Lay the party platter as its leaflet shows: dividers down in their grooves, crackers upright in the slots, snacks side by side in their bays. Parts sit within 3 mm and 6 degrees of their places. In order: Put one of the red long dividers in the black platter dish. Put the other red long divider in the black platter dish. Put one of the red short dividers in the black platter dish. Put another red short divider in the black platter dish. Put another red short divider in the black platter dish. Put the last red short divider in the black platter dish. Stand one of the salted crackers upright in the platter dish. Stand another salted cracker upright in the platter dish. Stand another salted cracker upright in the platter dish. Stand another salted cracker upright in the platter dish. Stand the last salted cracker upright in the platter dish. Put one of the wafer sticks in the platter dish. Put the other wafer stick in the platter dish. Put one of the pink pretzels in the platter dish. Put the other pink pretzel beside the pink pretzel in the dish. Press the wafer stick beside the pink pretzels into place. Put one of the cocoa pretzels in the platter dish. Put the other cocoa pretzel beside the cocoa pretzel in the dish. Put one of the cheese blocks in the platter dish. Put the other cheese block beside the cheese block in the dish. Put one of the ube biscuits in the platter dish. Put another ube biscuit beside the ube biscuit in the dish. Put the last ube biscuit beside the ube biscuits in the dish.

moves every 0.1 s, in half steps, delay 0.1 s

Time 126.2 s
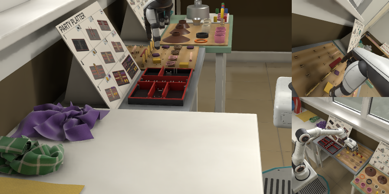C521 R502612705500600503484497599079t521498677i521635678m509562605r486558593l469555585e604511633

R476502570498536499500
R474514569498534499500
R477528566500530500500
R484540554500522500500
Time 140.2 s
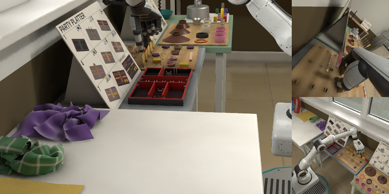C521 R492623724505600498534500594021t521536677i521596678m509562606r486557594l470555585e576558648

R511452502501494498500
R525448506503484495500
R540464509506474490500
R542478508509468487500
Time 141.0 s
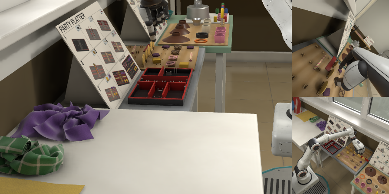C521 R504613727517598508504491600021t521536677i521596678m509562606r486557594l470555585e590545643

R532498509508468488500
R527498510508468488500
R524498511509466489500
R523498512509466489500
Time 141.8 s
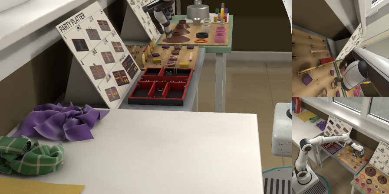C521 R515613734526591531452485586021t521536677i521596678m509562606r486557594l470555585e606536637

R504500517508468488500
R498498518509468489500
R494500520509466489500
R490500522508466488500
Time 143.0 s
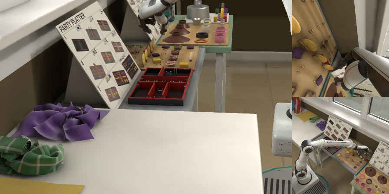C521 R505615751516576563404498527021t521536677i521596678m509562606r486557594l470555585e606537643

R479542522503484495500
R488528511
hold
hold
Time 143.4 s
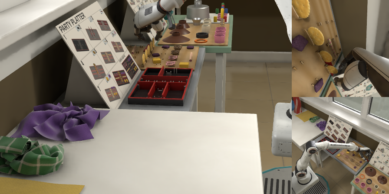C521 R499623756512574566401502515021t521536677i521596678m509562606r486557594l470555585e601541649

hold
hold
R502510501499500502500
R502522504
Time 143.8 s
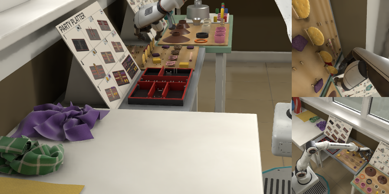C521 R499623756511574566401501515021t521536677i521596678m509562606r486557594l470555585e602541649

R502526504499500502500
R502518501
R501514498
R501512498
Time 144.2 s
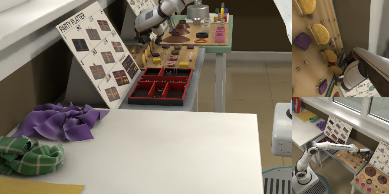C521 R499628756510575566401500515021t521536677i521596678m509562606r486557594l470555585e601542650

R501508498
hold
hold
hold
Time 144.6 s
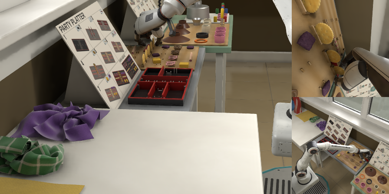C521 R499630756510575565401500515021t521536677i521596678m509562606r486557594l470555585e600542650

hold
R500498500
R499498502
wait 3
Rt500506500i500496500
hold
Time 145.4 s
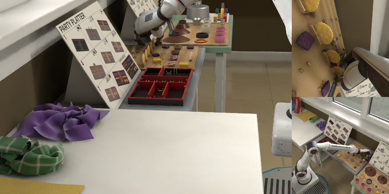C521 R499630757510575565401500515021t521536677i521596678m509562606r486557594l470555585e600542651

Ri500496500
Rt500505500i500496500
Rt500504500i500496500
Rt500505500i500495500
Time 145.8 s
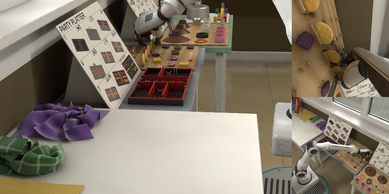C521 R499630757510575565401500515013t521543677i522592678m509562606r486557594l470555585e600542651

Rt501502499i500498499
Rt501508498i501493498m500500497r500500498l500500498
Rt502513496i502488496m500499495r500500496l501500496
Rt502515496i502486496r500500496
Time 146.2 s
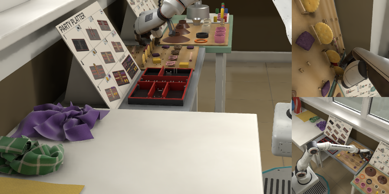C521 R499630757510575565401500515010t521544677i522590678m509562605r486557593l470555584e600542651

Ri502486496m500500495r500500496l501501496
Rt501514496m500500495r500500496l501501496
Rr500501496
Rm500500496r500501496l500501497
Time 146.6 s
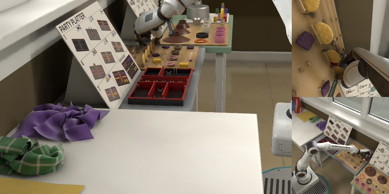C521 R499630757510575566401500515009t521546676i522589678m509562599r486557588l470556579e600542651

Rm500500496r500501496l500501497
R500496500
R500490500m500500496r499501496l500501497
R498486499
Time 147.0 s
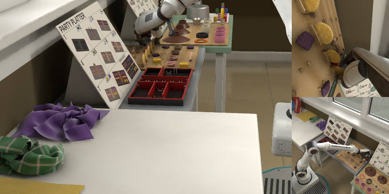C521 R499630757510575566401500515008t521546676i522589678m509562594r486558583l470557575e600543651

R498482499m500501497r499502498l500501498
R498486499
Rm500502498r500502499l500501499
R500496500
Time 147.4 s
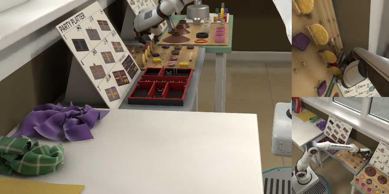C521 R498627757510575565401500515009t521546676i522589678m509562590r486559580l469559573e600542650

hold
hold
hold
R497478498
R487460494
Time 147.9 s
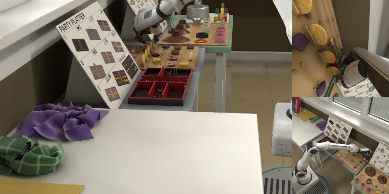C521 R498627757510575565401501515010t521546676i522589678m510564589r486560580l469559572e600542650

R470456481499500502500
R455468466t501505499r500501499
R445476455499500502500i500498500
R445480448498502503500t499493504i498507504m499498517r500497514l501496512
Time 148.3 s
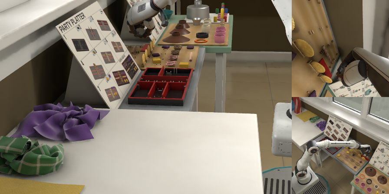C521 R490619752510575565401500515000t522558673i524577674m510564589r486561580l469559572e599542649

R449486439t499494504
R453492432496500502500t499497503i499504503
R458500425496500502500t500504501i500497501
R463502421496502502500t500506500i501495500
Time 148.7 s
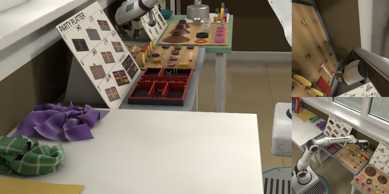C521 R479617738509577563401499516000t521553677i522584679m509562606r486557593l469555584e594543645

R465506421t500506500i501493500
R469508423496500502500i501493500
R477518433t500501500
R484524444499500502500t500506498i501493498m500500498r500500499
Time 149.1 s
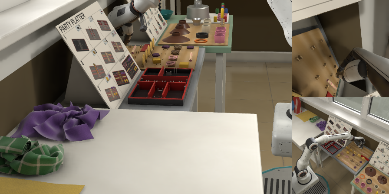C521 R471619721509579561401497517000t521558677i523577679m509562606r486557594l469555584e592543640

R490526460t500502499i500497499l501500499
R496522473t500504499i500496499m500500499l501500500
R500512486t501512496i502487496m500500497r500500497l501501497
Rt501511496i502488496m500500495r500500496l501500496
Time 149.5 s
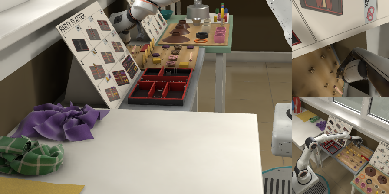C521 R469624713508578561402497517000t521558677i523576679m509562604r486557593l470555584e591543637

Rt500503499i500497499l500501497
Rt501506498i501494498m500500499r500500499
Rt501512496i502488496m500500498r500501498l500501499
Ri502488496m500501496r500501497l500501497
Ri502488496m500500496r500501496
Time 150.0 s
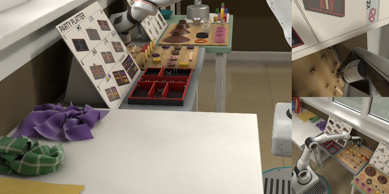C521 R469624713508579561402497517000t521559677i523575679m509562600r486557589l470557580e591543637

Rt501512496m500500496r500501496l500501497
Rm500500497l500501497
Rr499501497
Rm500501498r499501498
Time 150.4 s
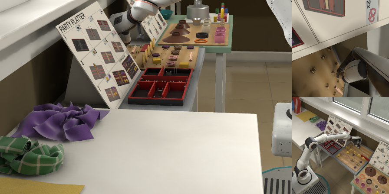C521 R469624713508579561402497517000t521559677i523575679m509562594r486559584l469558576e591543637

hold
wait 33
R505480515t501511496i502489496
R510462533t501501499i501499499m500500503r500499502l501499502
R524458551501500498500t500483500i498517500m500502506r500500505l500499502
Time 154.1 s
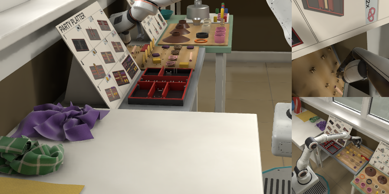C521 R469623714508578561402497517000t521559677i523575679m509563593r485559583l469558575e591543638

R534468562t500471501i498525501m500500508r500499506l501497506
R541478569504500498500t500474500i498525500m500499505r500499504l500499503
R543480573506498499500m500500503r500500503l500500502
R543482573504498498500m500500503r500500503l501500502
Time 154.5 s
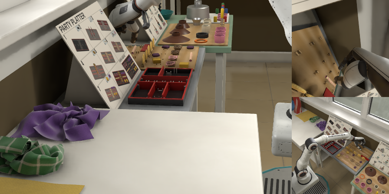C521 R476616727510578562401499517024t521535677i522597679m509563600r486558588l469556580e594542641

R546484573504498498500r500500503l501500502
R547492568504498498500r500500503l501500502
R547498564504500498500m500499502r500499502l500500503
R547508556504500498500r500499502
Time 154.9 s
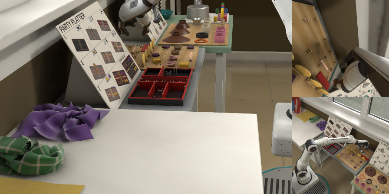C521 R486614743510576565401500515031t521530676i522603678m509563603r486558592l469556582e598541645

R547520549m500499502
R543530540l501500501
R534534529
R519532515
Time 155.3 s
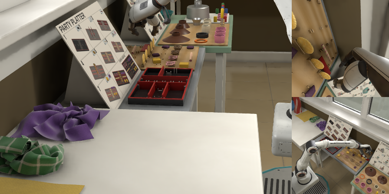C521 R495618754510575566401501514031t521530676i522603678m509562605r486557594l469556584e601541648

R507526507
R502514501
hold
R501498498
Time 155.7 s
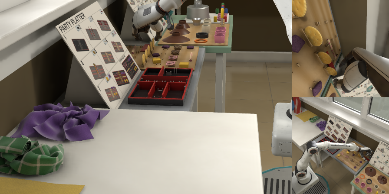C521 R498624756510575566401501515031t521530676i522603678m509562605r486557594l470556585e600542650

hold
hold
R502510501
R502522504
R502524504498502499500
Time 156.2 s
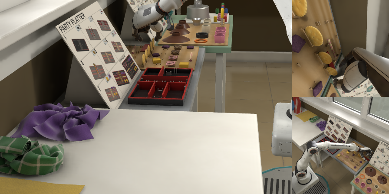C521 R498625757510575566401501515031t521530676i522603678m509562605r486557594l470556585e600542650

R502516501
R501512498
R502512497
R503506499
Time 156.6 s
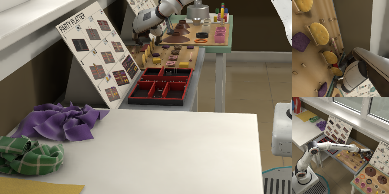C521 R498629757511575565401501516031t521530676i522603678m509562605r486557594l470556585e599543651

hold
hold
R501500498500498500500t500502500i500496499
R501500498502498501500t500504500i500494499
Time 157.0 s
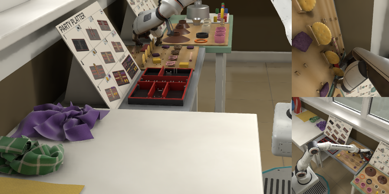C521 R498630757511575565401501515030t521530676i521603678m509562605r486557594l470556585e599543651

R503498499i500494500
R506498499t501504500
Rt501504500i500496500
R506498499499500497500i500495500
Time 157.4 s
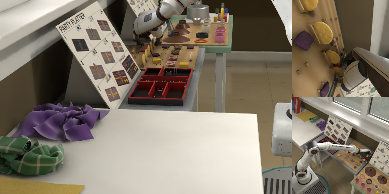C521 R498630757510575566401500515024t521535676i521598678m509562605r486557594l470556585e599543651

Rt501503500
R503498499t500499500i500499500
Rt500504500i500495499m500500499r500500499l500500499
R503500499t500508499i501491498m500500496r500500496l500500496
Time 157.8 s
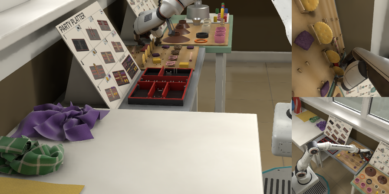C521 R499630757511575566401502515021t521537676i521595678m509562605r486557594l470556585e599543651

Rt500510498i501489497m500500495l501500496
R503498499i501492498m500500495r500500496l501501496
Rt500501500i500498500m500500495r500500496l501501496
Rt500499501i500501501m500500496r500501496
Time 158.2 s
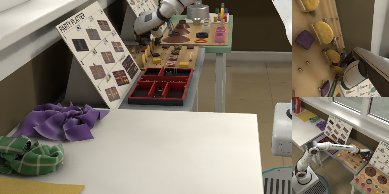C521 R499630757511575566401502515011t521543675i522588677m509562600r486557589l470556580e599543651

Rm500500496r500501497l500501497
Rt501502500i500499500m500500498r500502498l500500499
Ri500499500m500500501r500501500l500500501
R501500498t500501500m500500503r500500502l501499502
R501502498m500500504r500500503l501499503
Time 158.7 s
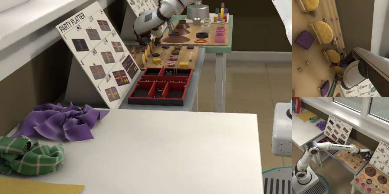C521 R499630757511575566401502515012t521542676i522589678m509562596r486558586l469557578e599543651

Ri499500500m500500504r500500503l501499503
hold
Rm499500503r500499502l500500502
hold
Rr500499502
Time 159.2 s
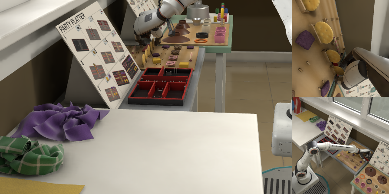C521 R499630757511574566401502514013t521541677i522589678m509561601r486557590l470556582e599543651

Rm500500501
Rt501502499
Rt501504499i500499500m500500499r499501498l501500499
R503500499i500498500m500501497r499501497l501500498
Rr500501497l500501497
Rm500501497r500501497
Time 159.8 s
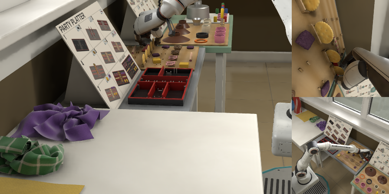C521 R499630757511574566401502514012t521542676i522589678m509562601r486558590l470556581e599543651

Ri500497499m500500498
Rl501500499
Rr500500499
R500494500
R500488500
R498474499
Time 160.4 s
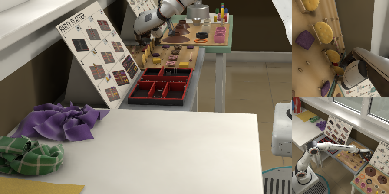C521 R499630757511575566401502515012t521542676i522588678m509562598r486558587l470557578e599543651

R495460497
R482450491499500502500
R466452486497500501500
R447464471496500500500
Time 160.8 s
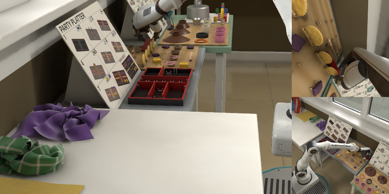C521 R497623756511575565401501514012t522542676i522588678m509562598r486558586l470557578e600542650

R437480454494502501500
R436488433494502501500
R439492418492502502500
R444494407492502502500t500501500i500499500m500500499
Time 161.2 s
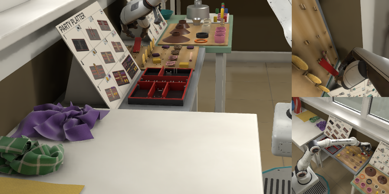C521 R484618747511578562401502515009t522544676i522586677m509562598r486558586l470557578e594545648

R450500404492502502500t500499501i500502501m500500508r500499507l500498506
R459506405494500501500t499502501i500499501
R468510413494500501500t499503501i500498501
R479520429t500505500i500496500
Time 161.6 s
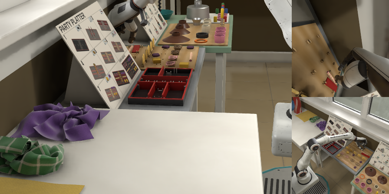C521 R473618726511581558401502517009t522544677i522587678m509562603r486557592l470555583e590545643

R488528449t500505500i500495500
R495530471t500505500i500495500
R500526486t500505500i501495500
R502520494t500505500i501494500
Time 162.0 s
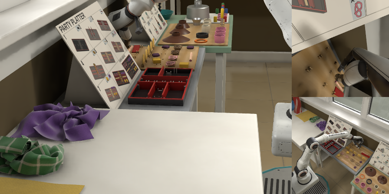C521 R469624714511582557401502517000t521550677i522582678m509562605r486557593l469555584e589545639

R501512498t500505500i501495500
R502506501t500505500i501495500
Rt500505500
Rt500504499i500495499m500500499r500500499l501501499
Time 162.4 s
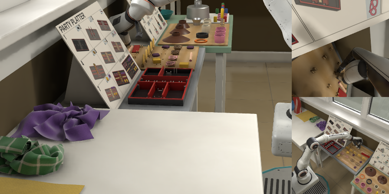C521 R469627714511582557401502517000t521556677i524576679m509562605r486557593l469555584e588545639

Rt500505498i500494498m500500496r500501496l501501497
Rm500499495r500500496
Rm500500495r500501496l500501497
R502494501t501505499
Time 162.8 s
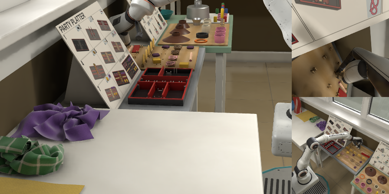C521 R469627714511582556401502517000t521557677i523574678m509562602r486558590l470556582e588545639

R505478508t501503499i501498499m499500500r499500500
R508460522498500499500t501500500i500502500m500500504r500500503l500500502
R516462546493500496500t500497500i499505500m500500503r500498504l501498504
R525476568489500491500t500497500i499504500m500500503r500500503
